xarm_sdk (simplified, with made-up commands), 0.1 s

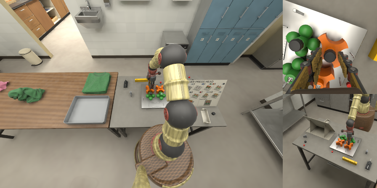R 600 -166 924, 0 0 -100, 100 1 0, 41. Base. Camera 44 163 1739, 51 -20 -84, -37 -93 0
arm.set_servo_cartesian([600.3, -165.8, 923.7, -179.8, -0.2, 90.6])
arm.set_gripper_position(267)
base.move(0.0, 0.0, 0.0)

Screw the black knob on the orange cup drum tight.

arm.set_servo_cartesian([600.5, -165.8, 924.0, -180.2, 0.1, 120.6])
arm.set_gripper_position(132)
